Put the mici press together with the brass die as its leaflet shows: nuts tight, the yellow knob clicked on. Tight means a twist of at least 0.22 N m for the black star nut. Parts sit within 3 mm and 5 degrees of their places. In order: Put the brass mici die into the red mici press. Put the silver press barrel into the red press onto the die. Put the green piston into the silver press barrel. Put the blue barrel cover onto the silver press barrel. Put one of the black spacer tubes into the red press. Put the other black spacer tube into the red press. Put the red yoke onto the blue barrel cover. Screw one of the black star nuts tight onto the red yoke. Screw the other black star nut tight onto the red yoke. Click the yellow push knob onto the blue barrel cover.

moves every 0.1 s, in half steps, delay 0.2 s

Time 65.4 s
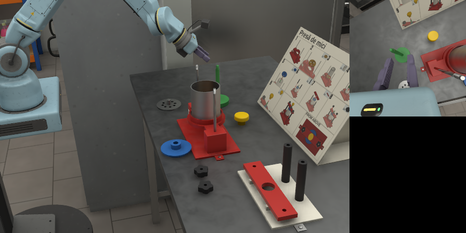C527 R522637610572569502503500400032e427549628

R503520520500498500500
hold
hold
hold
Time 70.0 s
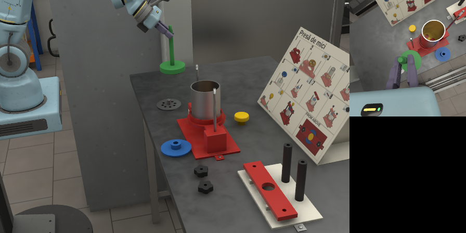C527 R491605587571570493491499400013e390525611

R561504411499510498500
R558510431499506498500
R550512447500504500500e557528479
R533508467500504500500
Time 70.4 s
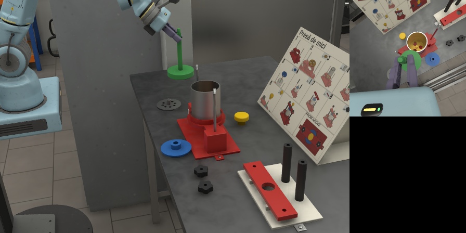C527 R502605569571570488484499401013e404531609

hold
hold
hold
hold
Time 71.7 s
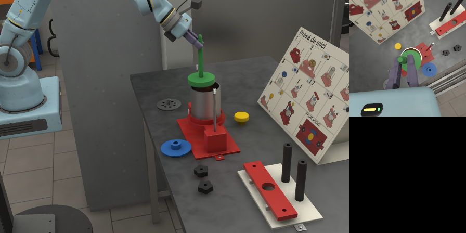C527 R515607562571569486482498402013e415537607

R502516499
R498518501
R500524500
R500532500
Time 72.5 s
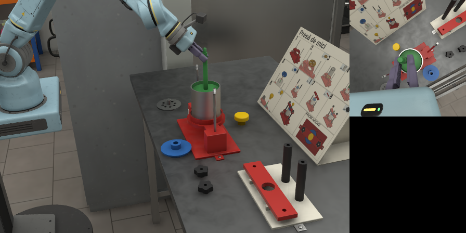C527 R516620561571569486482498402013e420540601

R497542500
R499526498
R500512500e504504495
hold
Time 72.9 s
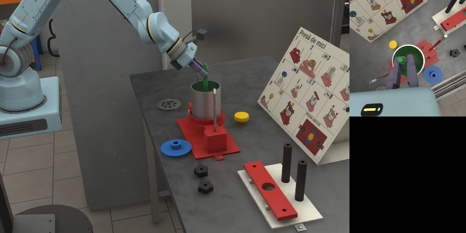C527 R516629561571569486482498402013e423543598

R500502500
hold
hold
hold
R501502502500500500515
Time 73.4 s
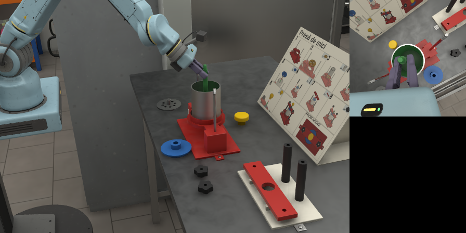C527 R516629561571569486482498402013e422543597

hold
R500500500
hold
hold
R494494499
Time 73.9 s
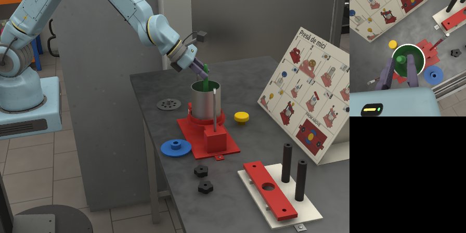C527 R516629561571569486482498402028e422543597

R488486497
R480476497
R478472501
R480474503
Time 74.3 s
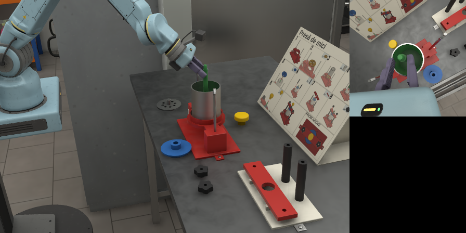C527 R514627561571569486482498402028e420541597

R482478503
R490488500
hold
hold
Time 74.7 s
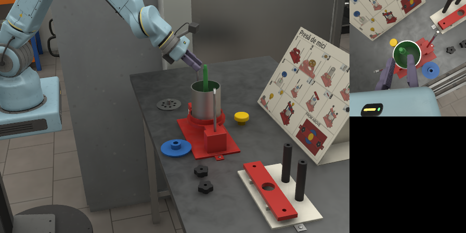C527 R510622561571569486482498402028e415538597

hold
R478510491500504500522
R457522480501508502500
R437538467501510502500
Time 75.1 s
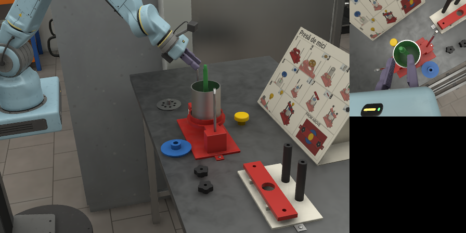C527 R510622561571569486482498402029e414537597

R431554459501512502500
R442572456501514502500
R455588457501516502500
R465598461501516502500
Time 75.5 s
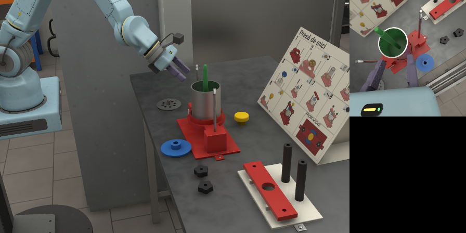C527 R496631553569570481474499404050e418539600

R469598466501516502500
R469596469501514502500
R469592473501512502500
R472576476500512500500
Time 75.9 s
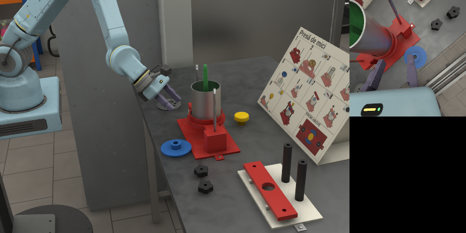C527 R488652545565571474463500407050e433552601

R480554483500508500500
R488530494
R496510498
hold
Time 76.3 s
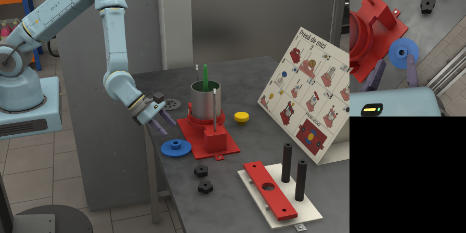C527 R483667541563571469456500410050e441563600

hold
hold
R510512497500502500500
R519528496
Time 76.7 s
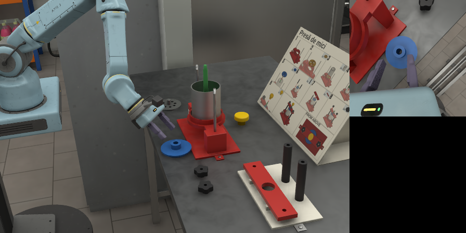C527 R483667541563571470456500410050e441563600

R525536496
R526534495
R520528497
R514520499
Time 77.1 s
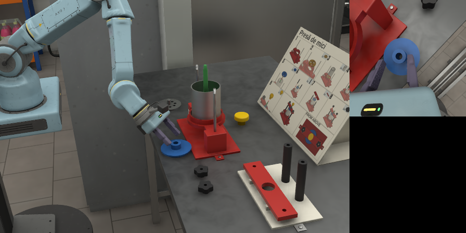C527 R488674540563571469456500410050e445570600

R507508500
hold
hold
R500500500500500500460
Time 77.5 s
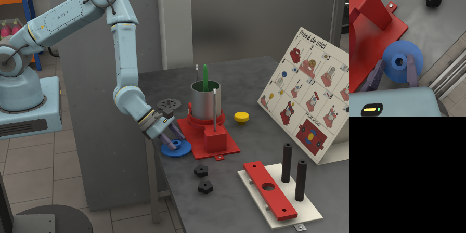C527 R490677539563571469456500410050e447573600

R500500500500500500460
R500500500500500500460
R500500500500500500461
hold
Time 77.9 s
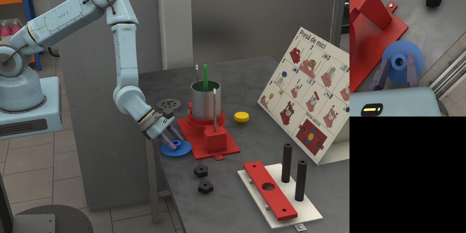C527 R490677539563571469456500410032e447573600

hold
hold
hold
R500476500
R500448500500498500500
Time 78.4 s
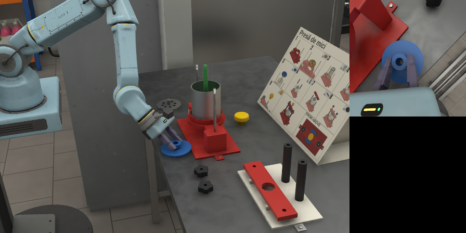C527 R490677539563571469456500410031e447573600

R497418502500494500500
R495400504500490500500
R495390506500486500500e419404479
R496388511500482500500e409406473
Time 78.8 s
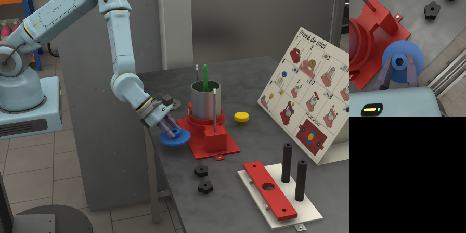C527 R489661540564571471459500409031e438558599

R498388517498480501500
R505390524500478503500
R518398537501478502500
R529410545500480500500
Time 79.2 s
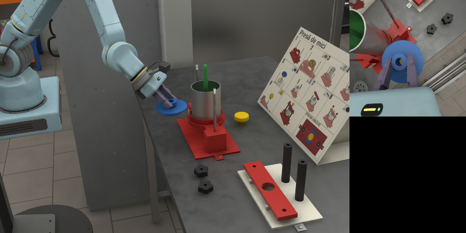C527 R489637544567572481473499404031e418540594

R539420558500480500500
R541426561500482500500
R531446547500486500500
R519466531500492500500
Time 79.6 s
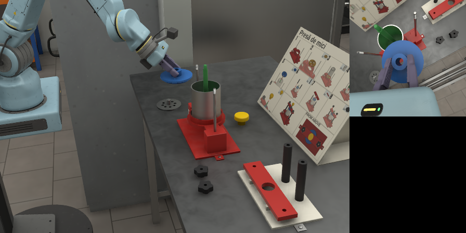C527 R496619555569572491488499401031e407533596

R508480517500496500500
R506488511500496500500
R504494505
R502496503
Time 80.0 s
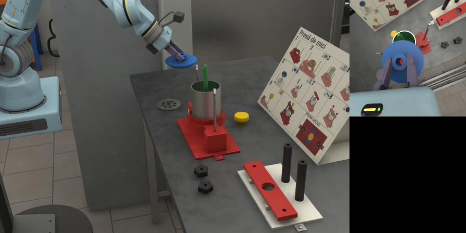C527 R499614560569572494492499400031e406532599

hold
hold
R499500498
hold
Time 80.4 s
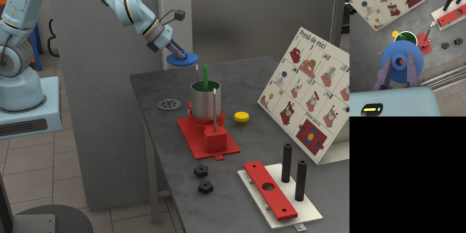C527 R500613560569572494493499400031e406532599

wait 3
R517500500
R536500498502500499500
R549502495
R551500494
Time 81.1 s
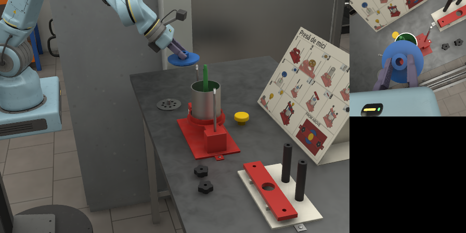C527 R503613560569572495493499400031e409533599

R549500495
R548500497
R532506496
R516512498
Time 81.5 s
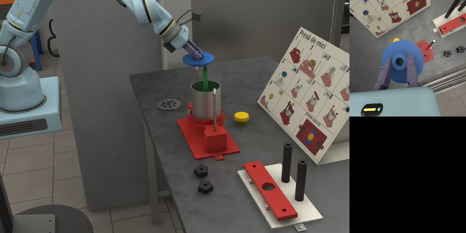C527 R514614559569572495493500400031e417539600

R506514498
R503516500
R500518500
R499518498
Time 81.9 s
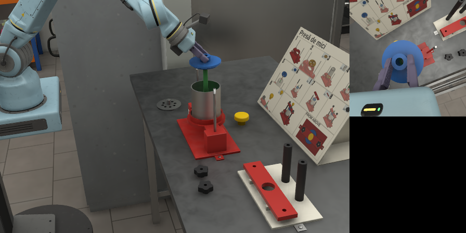C527 R517617559569572495493500400031e420541599

R500518500
R498518501
hold
R500502500
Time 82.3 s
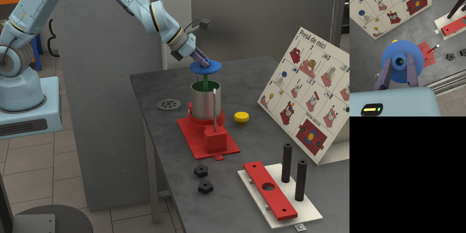C527 R516621559569572495493499400031e421542597

hold
hold
R500522500
R498546501
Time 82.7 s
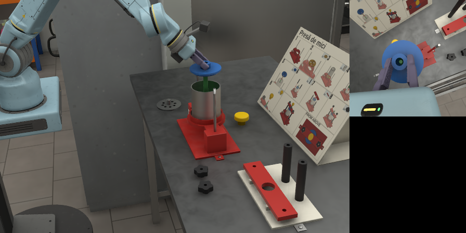C527 R517621559569572495493500400031e421542597

R498554501
R497548500
R498538501
R501524502
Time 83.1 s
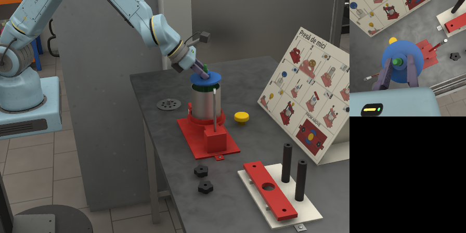C527 R516632559569572494493499400031e424545593

R500512500
hold
hold
R500502500500500500515
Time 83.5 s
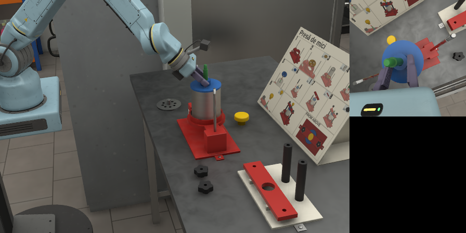C527 R516635559569572494493499400031e425546592

hold
R500500500
hold
R497498500
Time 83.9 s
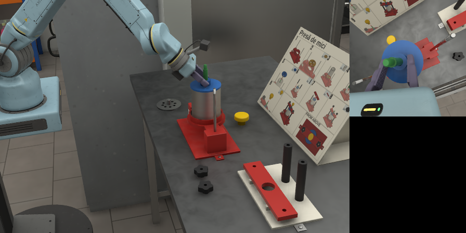C527 R516635559569572494493499400046e425546592

R490490497
R484478495
R476468495
R472464499
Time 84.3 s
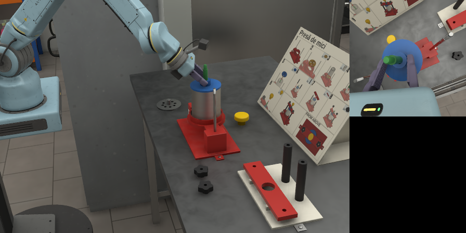C527 R514633558569572494493499400046e423545592

R469474499
R472490496
R468500491
R464500492
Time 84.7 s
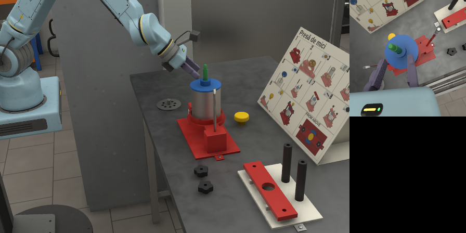C527 R508628558569572494493499400046e417540593

R474500495
hold
hold
hold
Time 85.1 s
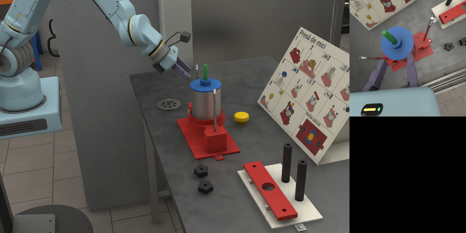C527 R503628557570572495493499400046e414538592

hold
B500496500
B500490500
B500482500
B500474500
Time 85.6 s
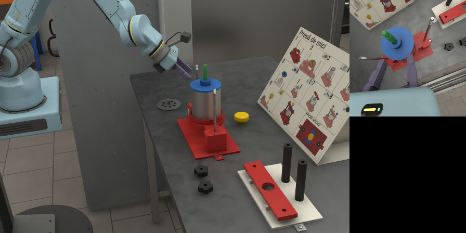C527 R503628556569572494493499400046e415538590

B500467500
B500461499
B500455499
B500449500
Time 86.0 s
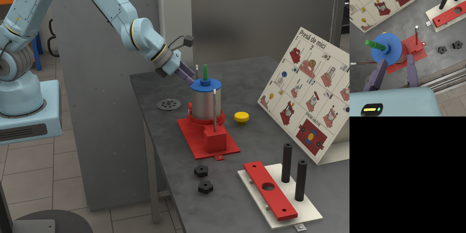C527 R506628544569572494493499400046e418538577

B500445500
B500441500
B500437499
B499435499
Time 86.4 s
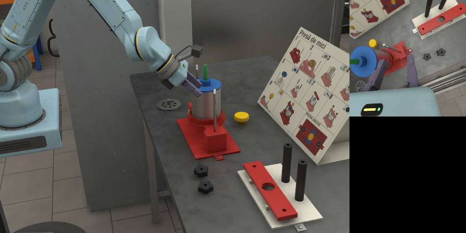C527 R510627522569572494493499400046e423538553

B499433500
B501430500
B501431499
B499431499
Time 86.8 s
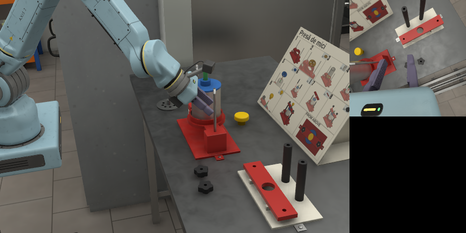C527 R516627493569572494492499400046e429538524

B499433500
B501435500
B501437499
B500440499
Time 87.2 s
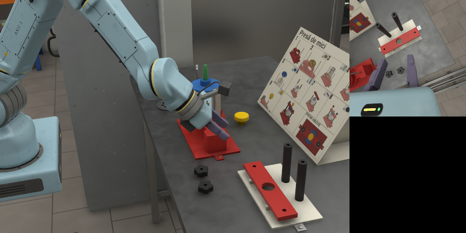C527 R522628463569572494492499400046e435538496

B500446500
B500451500
B500457500
B500463499
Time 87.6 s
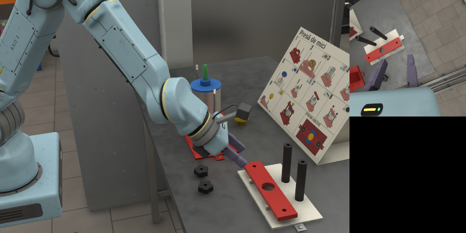C527 R528628439569572494492499400046e440538472

B500469500
B500476500
B500483500
B500491500
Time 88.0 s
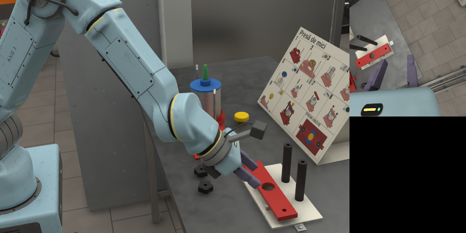C527 R531628423569572494492499400046e443538458

hold
hold
hold
hold
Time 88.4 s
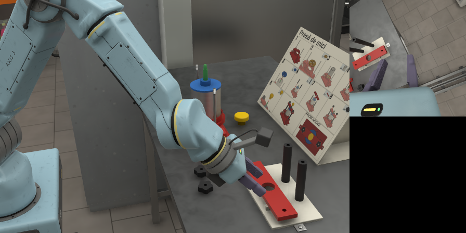C527 R532628420569572494492499400046e443538456

R508508521500496500494
R518518544500490500500
R527528565500484500500
R532532579500482497500
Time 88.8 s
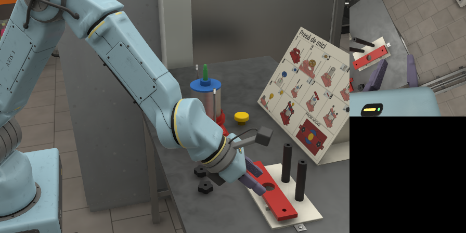C527 R533629423570572496494499400043e444539457

R535536589500480497500
R537536592502478499500
R537536592502478499500
R537536592500478497500
